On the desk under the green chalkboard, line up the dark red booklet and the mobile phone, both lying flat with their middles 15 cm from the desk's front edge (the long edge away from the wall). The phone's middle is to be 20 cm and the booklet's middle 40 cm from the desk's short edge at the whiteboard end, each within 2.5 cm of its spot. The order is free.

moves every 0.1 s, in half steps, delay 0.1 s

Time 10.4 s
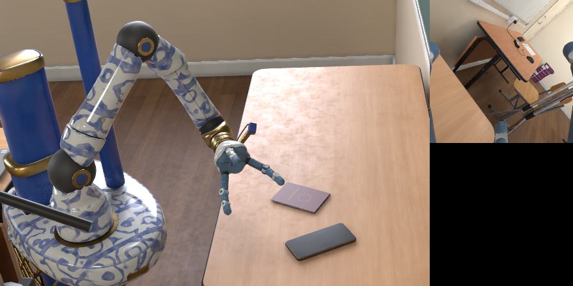C531 R496734593532512406408478466142t500418647i571541647m429541647e442655633

hold
R510502502504498500500t500506500i495497500m505497500
R524504505512496498500t500512500i490494500m510494500
R532508507518496498500t500511500i490494500m510494500
R536510507524494495500t500509499i491495499m509495499
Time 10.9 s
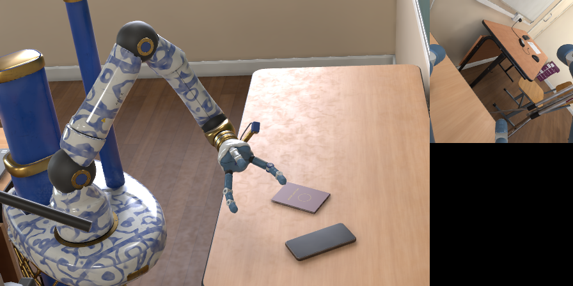C531 R500734594533517407409481464130t500427647i563536647m437536647e442655632

R540510507530492495500t500506500i492496500m508496500
R538510507532490495500t500505500i496498500m504498500
R536510507534490495500t500499500
R534510505534490495500t500503501i489493500m511493500
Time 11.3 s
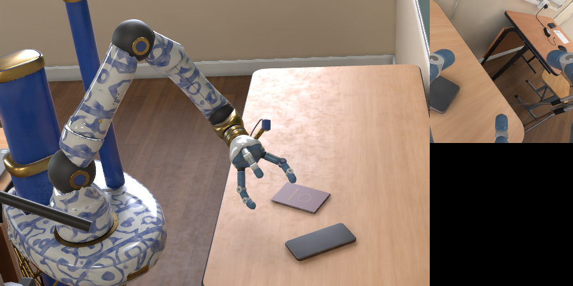C531 R509738595539535415410493456113t500435647i555532647m445532647e440652627

R532510505534490493500t500499500i499499500m501499500
R530510503534490493500t500502500i499499500m501499500
R528510503534490495500t500502499i504503499m496503499
R526510501534490495500
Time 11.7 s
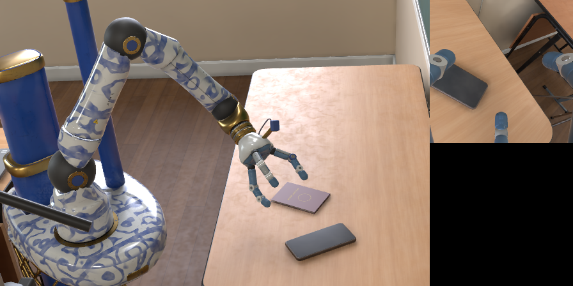C531 R515740597545551427413507451107t500435647i552530647m448530647e437647621

R526510501534490493500i502501500m498501500
R524512499534490493500
R524514499534490495500
R524512499534490495500
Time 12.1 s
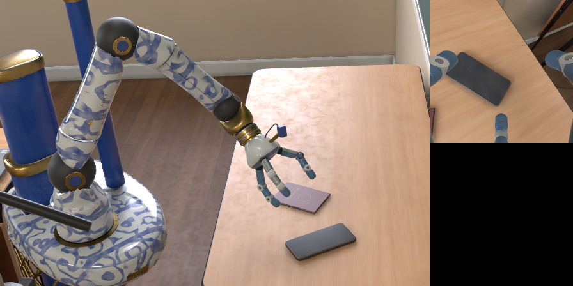C531 R522744598553566447418526449109t500438646i554531647m446531647e434645615

R522514497534490495500
R522516495534490495500
R524516495534490493500
R524518497534490493500
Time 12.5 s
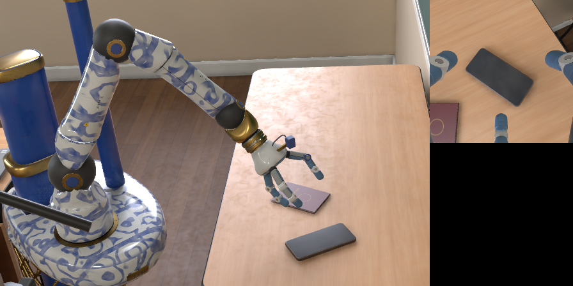C531 R528747598559575469422541452109t500438646i554531647m446531647e433643609

R524520497534490493500
R522524495534490495500
R518532494534490497500
R520532493534490497500
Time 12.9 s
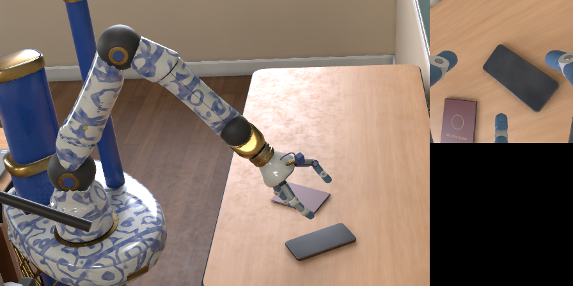C531 R532752599563577490427554458109t500438646i554531647m446531647e436645603

R526530493534490495500
R528532497534490493500
R530536497532492491500
R528540495528492491500
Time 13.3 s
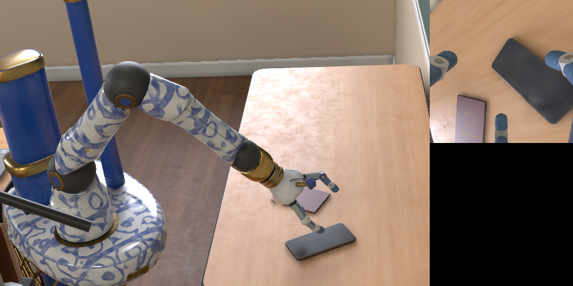C531 R538760598565574515432566469109t500438646i554531647m446531647e442654574

R524544497522494493500
R520542499e516574434
R514532502e513550464
Re506524484
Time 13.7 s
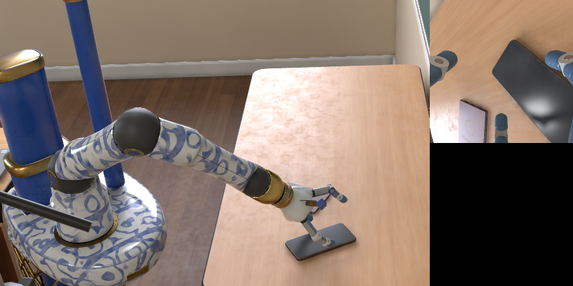C531 R543769598567570525435571475109t500438646i554531647m446531647e446670555

R500502500
hold
hold
R500502500
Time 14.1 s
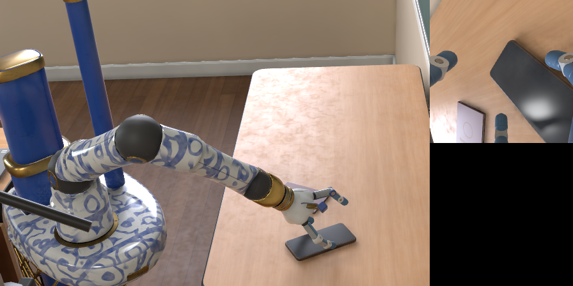C531 R543770598567570525435572475109t500438646i554531647m446531647e447673553

R500506500
R500510500
R500510500
R500510500
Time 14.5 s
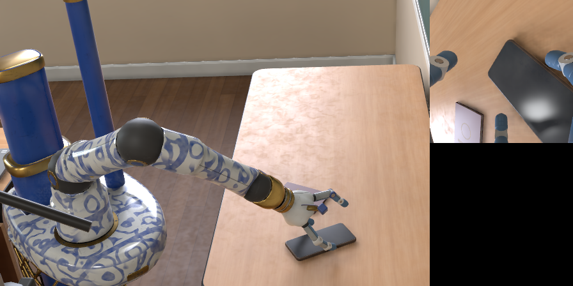C531 R543771598567570525435572475109t500438646i554531647m446531647e447675552

R500510500
R500510500
R500510500e502516488
R500510500e502516488
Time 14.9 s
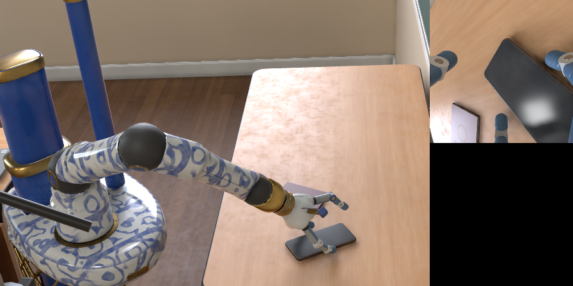C531 R543773598567570525435572475109t500438646i554531647m446531647e448677551

R500510500e502514492
R498510500e502512494
R500500500
Rm500503500
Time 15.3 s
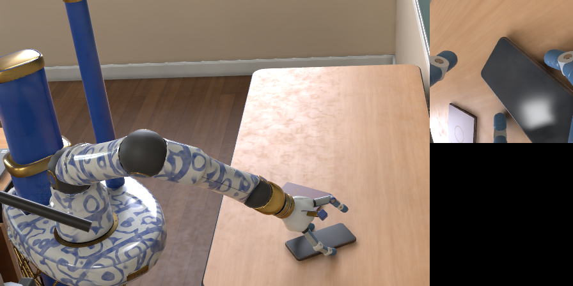C531 R543775598567570526435572475108t500438646i554529647m446529647e448680549

hold
hold
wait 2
R496502500t500502501i499500500m501501500
R494504498t500508501i494497500m506498500
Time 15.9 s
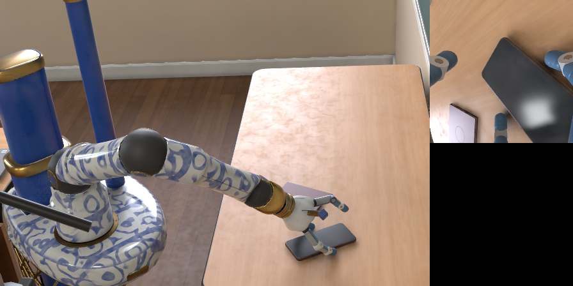C531 R543775598567570525435572475108t500438646i554531647m446530647e448679549

R494506498t500512500i490495500m510495500
R496506498t500504500i499501500m501501500
R498504498t500501500i496499500m505499500
R498504500t500501500i495499500m505499500
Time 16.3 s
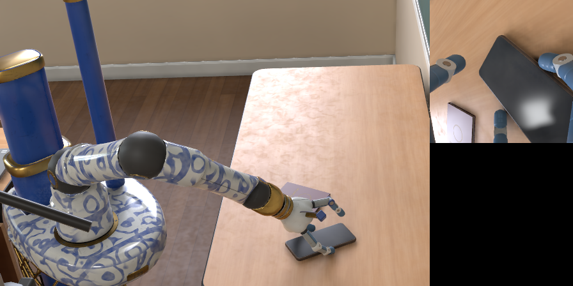C531 R542776598567569525435572475092t500447647i548526647m452526647e448680548

R498504500t500504500i493498500m507498500
Rt500505500i492498500m508498500
Rt500506499i491497499m508498499
Rt500505499i491497499m508497499
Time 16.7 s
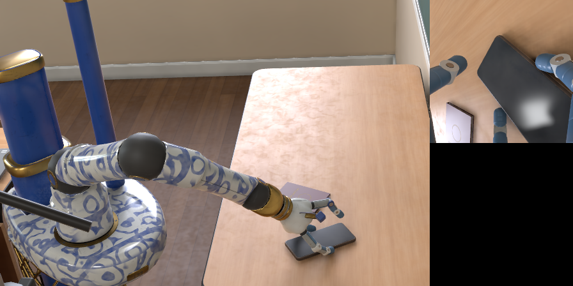C531 R542776598567570525435572475086t500449647i546524647m455524647e447681548

Rt500499500i497501500m501502500
R494498502500502500500i497502500
R484498504500506502500m502503500
R476500507500512502500i496502500m502503500
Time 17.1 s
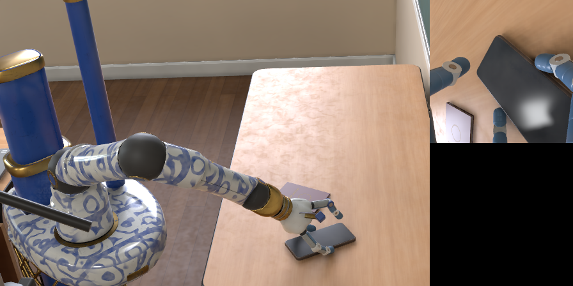C531 R541776598567570525435572476085t500451647i546524647m455523647e447681547

R470500507500516500500i495502500m503503500
R460500509500522502500
R450502513500526502500i494501500m504502500
R444502516498528502500i494501500m504502500
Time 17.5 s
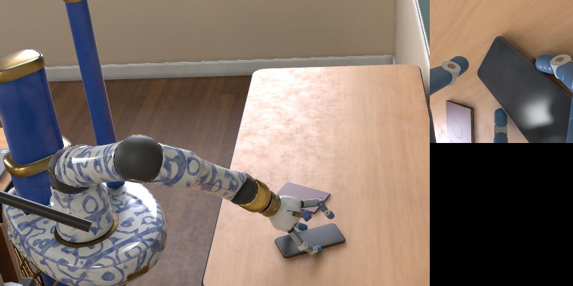C531 R535776599569570517431571484087t500450647i546525647m455525647e445680546

R440502516498530504500i494501500
R442502516500530504500i494501500m505502500
R446502513500528504500i493501500
R454502511500524504500
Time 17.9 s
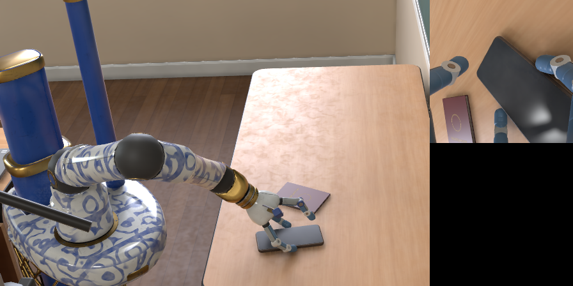C531 R522776602570572501428570499086t500450647i545525647m455525647e446680547

R462502509500520502500m506501500
R470502507500516502500i493501500
R478502507498510502500i492501500m507501500
R488502502498506502500
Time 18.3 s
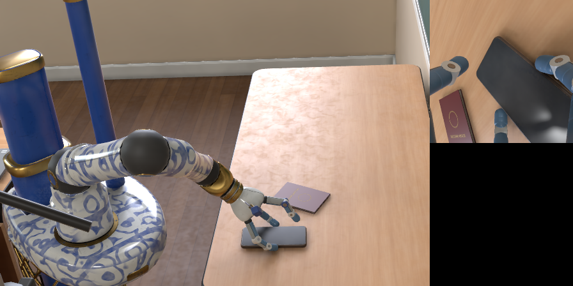C531 R514776603568572492428569509086t500450647i545525647m455525647e449680550

Rm508501500
hold
Ri492501499
R500500500t500496500i495503500m506503500
R502500500t500491500i501506500m500507500
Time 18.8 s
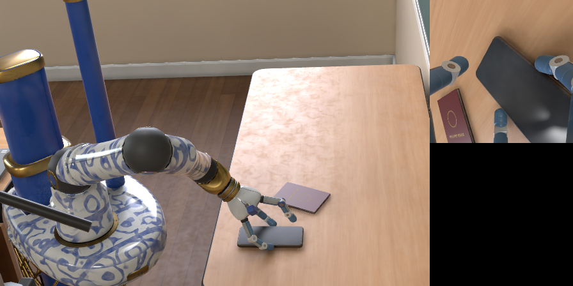C531 R512776604567573489428568511086t500450647i544525647m455525647e450679551

R504498500t500486500i507509500m494511500
R504496500t500484500i515513500m486514500
R504492500t500486500i518513499m482515499
R504484500i518512498m481514498e492492498
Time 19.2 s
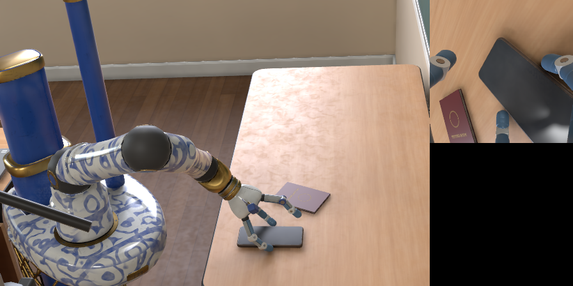C531 R513775604567573489428568511109t500433647i552532648m449531648e449678551

R506474504i514509497m485512497
R510460512500504500500i503500499m493503498
R517450526500508498500i497495501m502495501
R529452547500516498500t500501499i495494501m505493501
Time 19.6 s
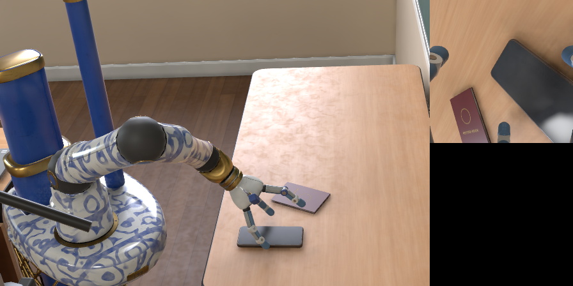C531 R514768606567573488428568513137t500428647i566541646m433543645e447674553

R540458569500524498500t500501500m505494501e552494575
R546472583498530496500e571516590
R548490585498532496500e577532604
R550504587498532496500e573544610
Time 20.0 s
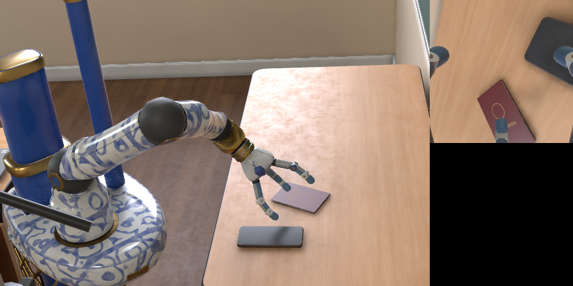C531 R523760620565572475433570526128t500428647i562536646m438536646e457673568

R548514585498530496500e563550612
R540526575498524496500e549554599
R532534561498518496500e536554581
R523536539e523544551
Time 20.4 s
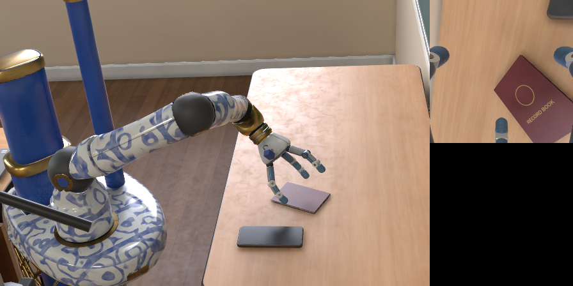C531 R533765637559571461441571538127t500428647i562536646m438536646e471683591

R513534520
R504522506
hold
hold
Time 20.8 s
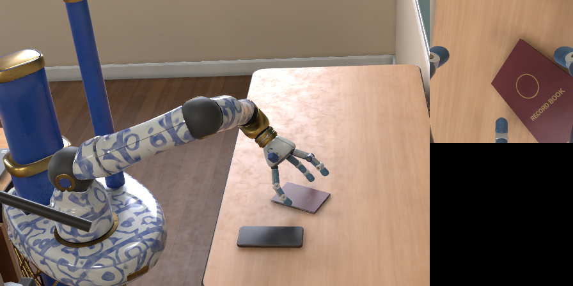C531 R535770642559570459442572539127t500428647i562536646m438536646e474690599

hold
R500502498
R500506498
R500510498
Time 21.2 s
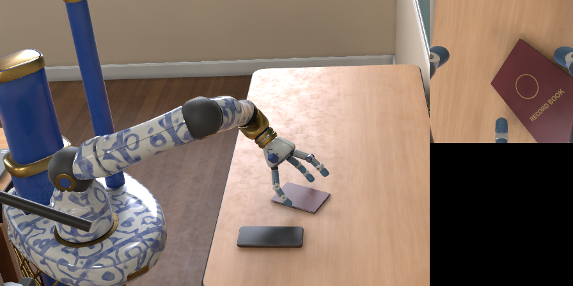C531 R535771641559570459442572539127t500428647i562536646m438536646e474690599

R498510498
R498510498
R500510500
R500510500
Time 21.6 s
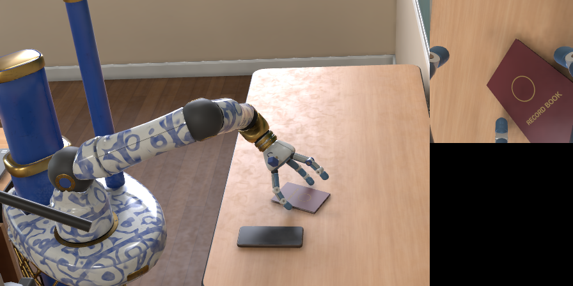C531 R535773641559570459442572539127t500428647i562536646m438536646e475691599

R500510500
R500510500
R500498500m500501500
hold
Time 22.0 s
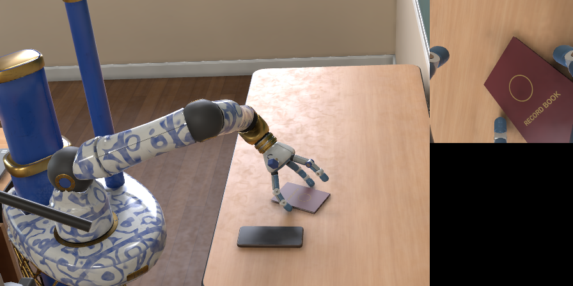C531 R535774641559570460442571540126t500428647i562534646m438534647e475692599

Rm500502500
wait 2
R500500498
Rt500503499i497498500m503499500
R498502500t500509499i492495500m508496500
R496504502t500503500i497498501m503499501
